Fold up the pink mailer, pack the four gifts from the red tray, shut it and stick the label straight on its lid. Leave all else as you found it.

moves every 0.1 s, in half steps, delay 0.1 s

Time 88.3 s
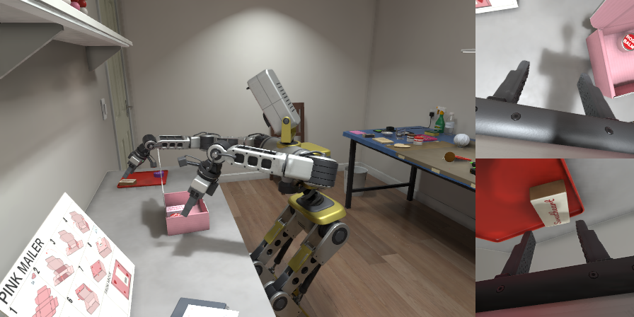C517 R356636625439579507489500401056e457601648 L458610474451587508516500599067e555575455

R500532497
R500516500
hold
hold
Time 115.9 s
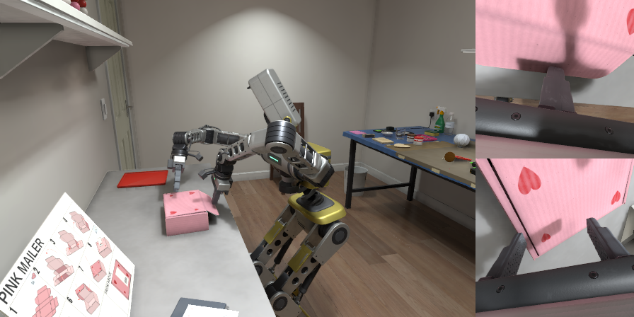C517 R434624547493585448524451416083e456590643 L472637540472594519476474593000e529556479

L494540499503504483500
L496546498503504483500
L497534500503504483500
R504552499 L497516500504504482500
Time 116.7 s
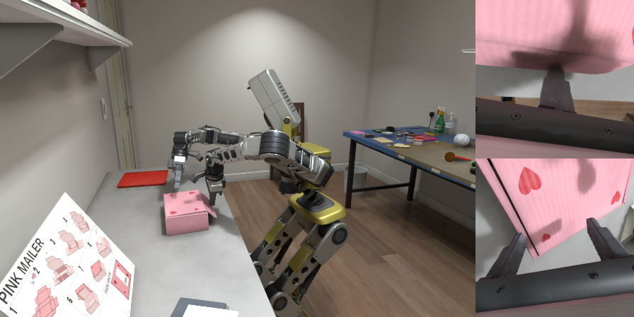C517 R434624547492585448524451416082e456590644 L470636540488597523475474593000e525562478

R510552500 L478460494
R510552500500500490500 L478476494500500503500
L476494495499498506500
L476502495498498507500
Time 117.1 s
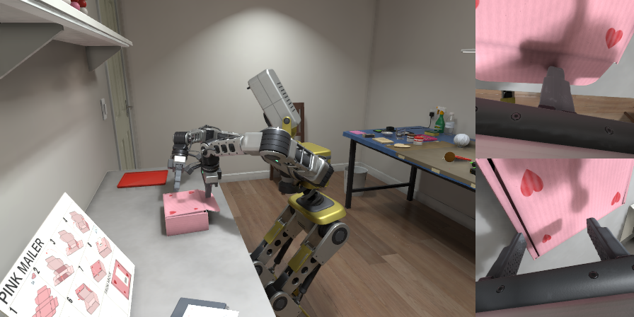C517 R434624547492585448524451416083e456590644 L466628539487596523476474593000e525560479

L475508493497498510500
L476508495497498510500
hold
L489502498
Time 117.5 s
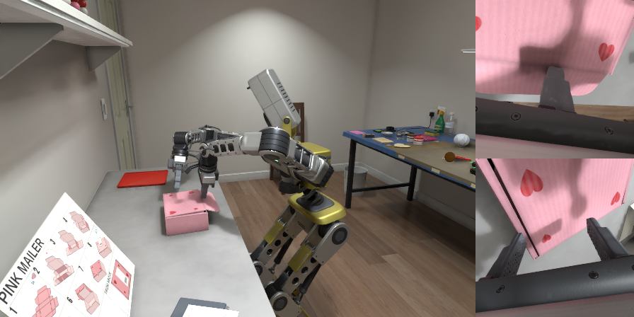C517 R434624547492585448524451416083e456590644 L462628538481596521476474594000e525560479

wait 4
L497504500
L494506499
hold
hold
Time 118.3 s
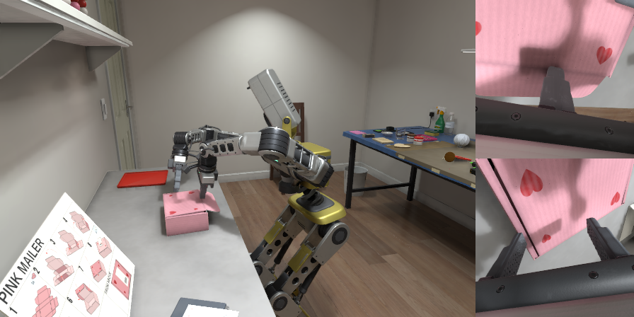C517 R434624547492585448524451417083e456590644 L461628538480596521476474594000e525560479

L522504506500498503500
L547506513498496507500e534470495
L556512516497496510500e536466498
L548522514498498511500e528472501
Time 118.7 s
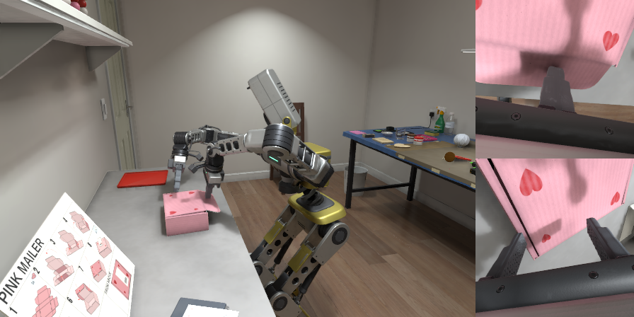C517 R434624547492585448524451417083e456590644 L468629539476595520475474593000e528558479

L526534508498498511500e512484506
L504540502497498510500
L488540497498498507500
L482536496498498507500
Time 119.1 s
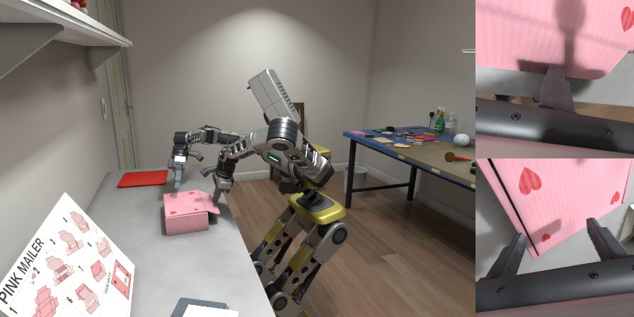C517 R434624547492585448525451417083e456590644 L473635541468593518476474594000e531553480

L484534495498496507500
L488536497498496507500
L488544497498498504500
L489550496
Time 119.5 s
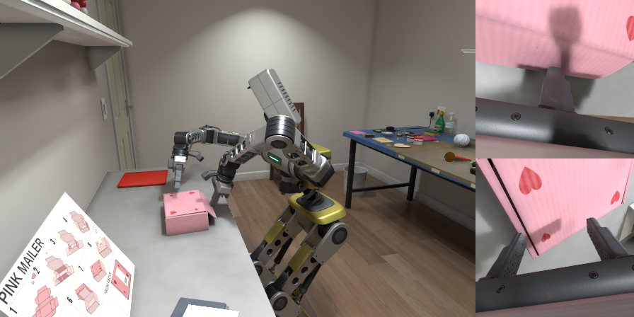C517 R434624547492585448525451417083e456590644 L470639540460590515476473593000e529552483

L490550497e473526500
L492550496
hold
hold
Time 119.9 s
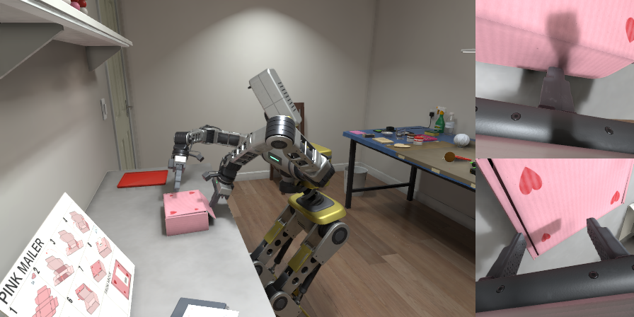C517 R434624547491585447525451417083e456590644 L470639540457589515477473593000e529553483

hold
hold
hold
hold
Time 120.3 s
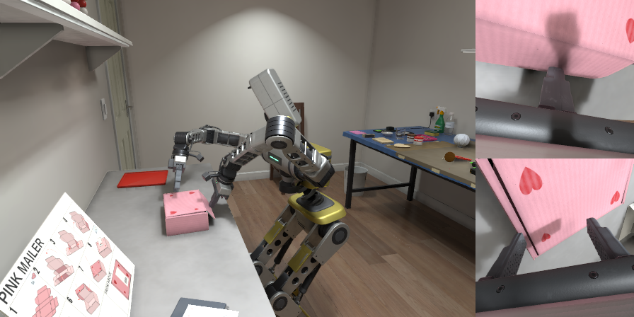C517 R434624547491584447525451417083e456590644 L469639540457589515477473593000e529553482

hold
hold
hold
L508530501501502482500
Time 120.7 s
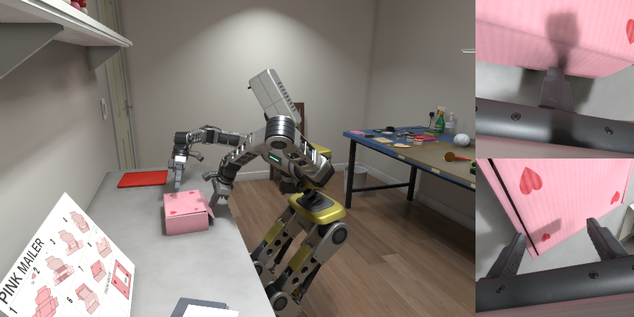C517 R434624547491585447525451417083e456590644 L469639540457589515477473593000e529553483

L518516504504504475500
L515514504505504476500
L514516505506504478500
L504524502504504482500
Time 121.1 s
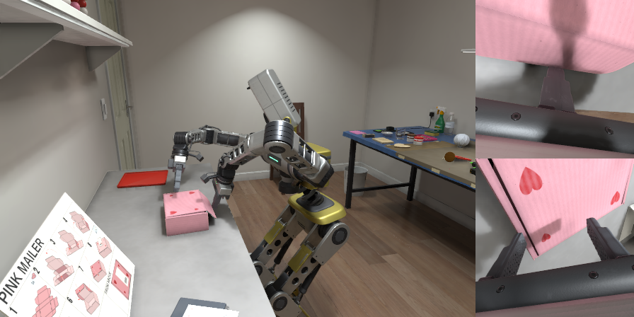C517 R434624547492585447525451417083e456590644 L473641541469593518476474594000e528555481

L493524498503504488500
L488504497502502493500
L488484497
L485470496
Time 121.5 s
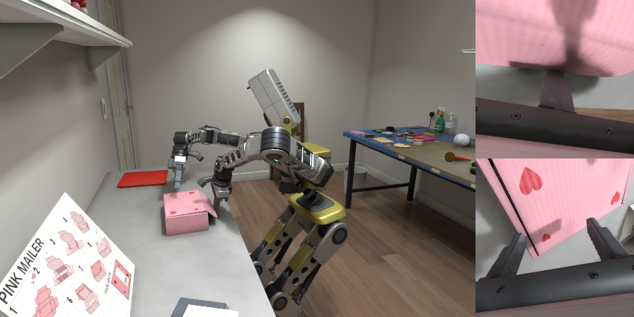C517 R434624547492585448525451417083e456590644 L473643541477595520476474593000e526560479

L485464496500500500500
L485474496
hold
hold
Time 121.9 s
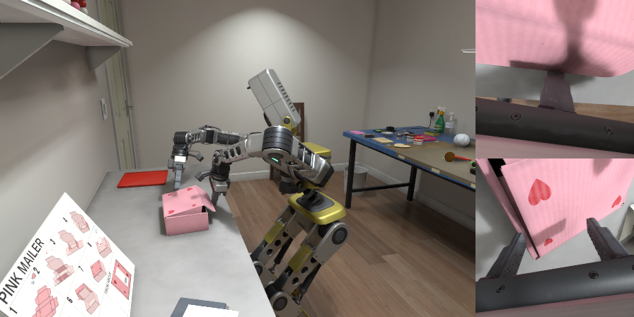C517 R434624547492585448525451417083e456590644 L472637540477595520476474594000e527559478

hold
L488482497500500497500e502496503
L481466494502502493500e501496502
L475462493504502492500
L475468493502502493500
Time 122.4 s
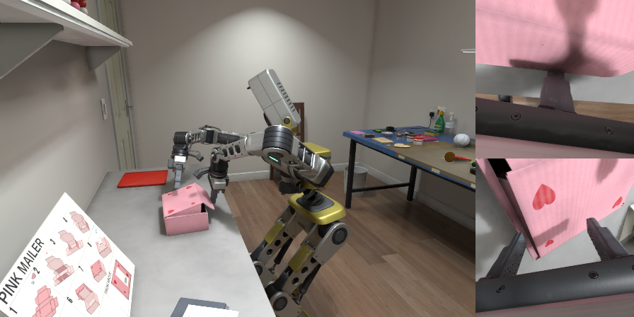C517 R434624547492585448525451417083e456590644 L471634540480596521476475594000e527559478

L474476495501502494500
L472484493502502496500
L470494493502500499500
L470500493500498503500
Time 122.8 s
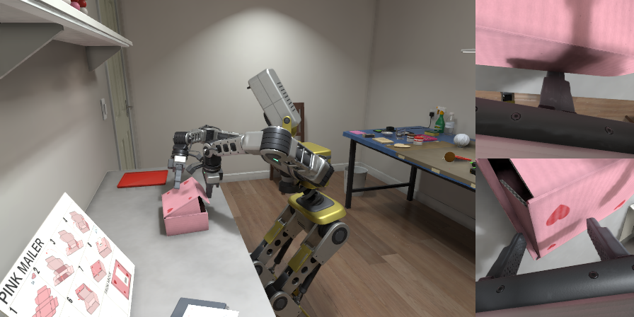C517 R434624547492585448525451416083e456590644 L467628539485596522476475594000e526560479

L470504493499498508500
L472504493499498508500
L479502495499498506500
hold
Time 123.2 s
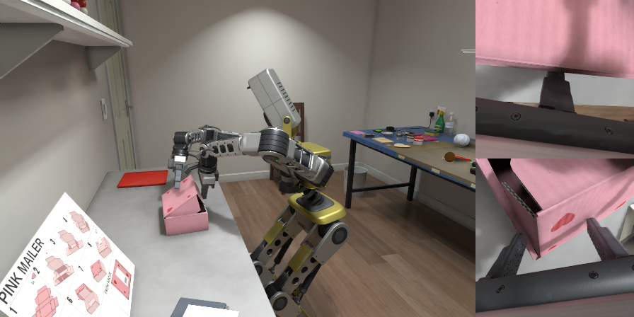C517 R434624547492585447524451417083e456590644 L462629538482596521476475594000e524561479

hold
hold
R510556497511500492500 L492500499509500506500
R512560496521500495500 L492502499517498510500
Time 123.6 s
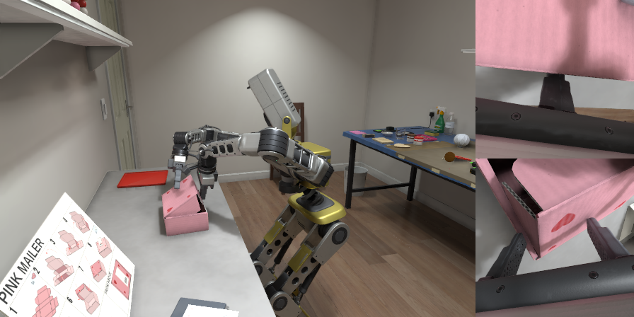C517 R434624547492585447524450417083e456590644 L461629537481596521475475594000e524561479

R512560496528500497500 L492502499523498511500
R512560496530500500500 L492500496523498511500e524522465
R514560495530500500500 L500492493520500507500e526516468
R515558497529500499500 L509486488514500505500
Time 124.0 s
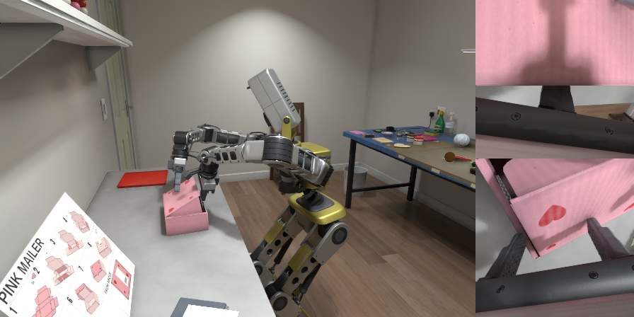C517 R434626546489591460525464410083e455586637 L461630538475591534477460589000e528565473

R513554498525500497500 L525480477
R513552498522502496500 L536472461497500500500
R513550498522502496500 L541468448488500497500
R513550498522504496500 L540470440484500495500
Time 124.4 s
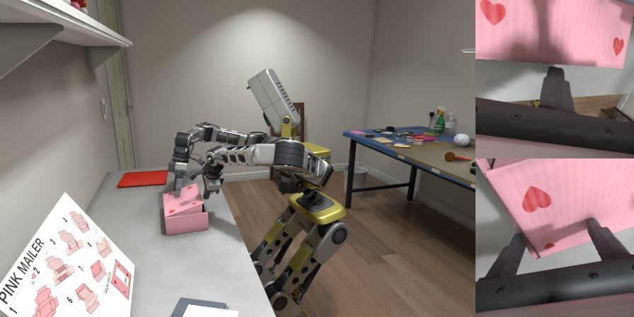C517 R434628545484596478527482405084e455583628 L466626533474588539477455587000e536566466

R513548498522504496500 L531478445482500493500e538480494
R513546498519504496500 L520488456484500495500
R512542499511504494500 L507494475489500496500
L500500490496500498500
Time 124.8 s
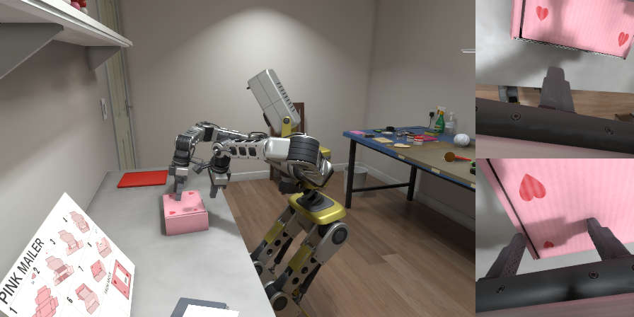C517 R435630545481598493528498404084e456580619 L473621522476593529476466591000e544562464

R512538499
R512538499500506493500
hold
hold
R512508499 L506502458488514504500
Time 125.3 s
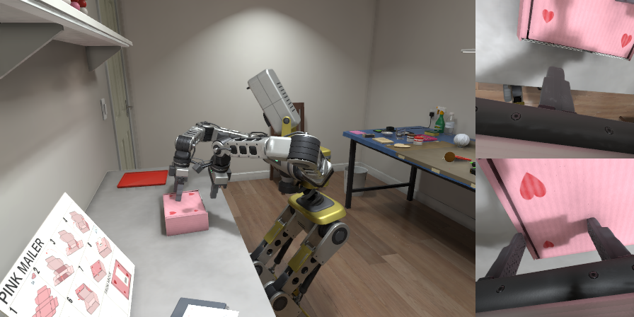C517 R435630545480598495528501404084e456580619 L474620520477594525476469592000e544562464

R512482499498510491494 L515500417476526508510
R508468504494532489500 L523498396473532510507e554516472
R500464510491554484492 L523498393468534511500e558516474
R495472514489566481500 L523500386466536511500e558522474
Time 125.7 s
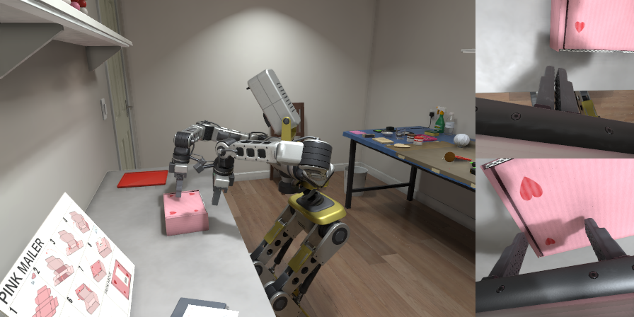C517 R436625546486599496513498401070e457579618 L477620503475596514495484599004e552565460

R495476514489572481493 L523500383467536509505e561530475
R498478514489572481500 L525500385468536511500e561534478
R498486514490572480491 L523502386468534511500e560538480
R496496515491572482500 L523502389467534509500e558540484
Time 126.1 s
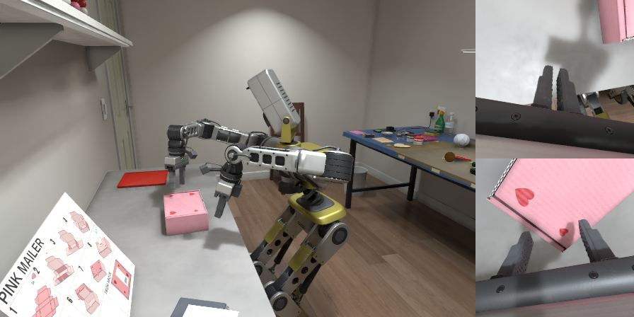C517 R435620549497600492461491408054e457577621 L482620478468595499522509597008e565571455

R496504515491572482492 L522502392467534509505e558544487
R496510515489574481500 L522500392468534511500e557548490
R498512514489574481494 L523500389468534511500e555548494
R498512514490568483500 L522502392468534511500
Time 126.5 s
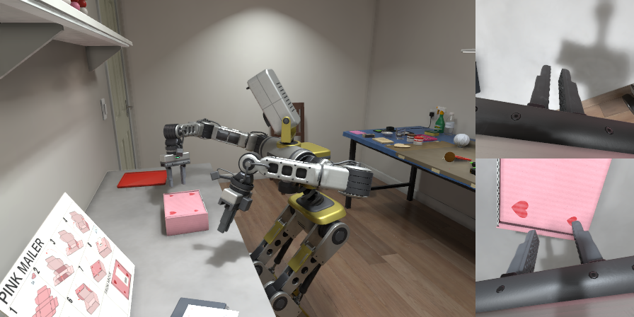C517 R435621552504599483418494444040e456578627 L486620454459590486544533584013e578581452

R498508511491556484500e501502532 L522500392468534511504
R498504507496534491500 L522502392467534509500
R498502501 L523500389466534511500
L523500383466536511500
